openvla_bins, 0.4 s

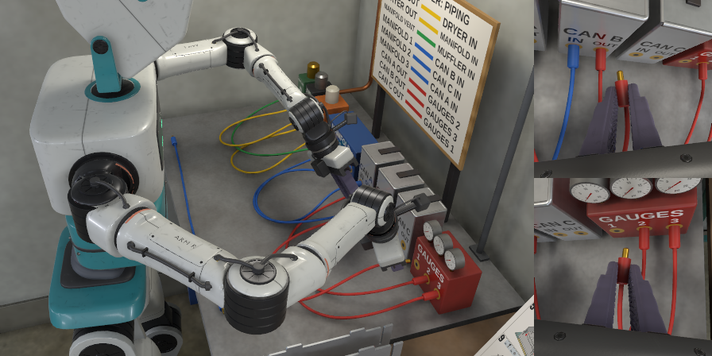R 268 172 1187, 34 48 81, 15 82 -55, 14. L 217 67 1322, 51 79 35, 38 16 -91, 14. Base. Camera 1815, 0 -79 -61

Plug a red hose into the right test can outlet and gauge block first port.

141 143 163 135 112 114 0 160 180 108 124 152 137 1 128 128 128
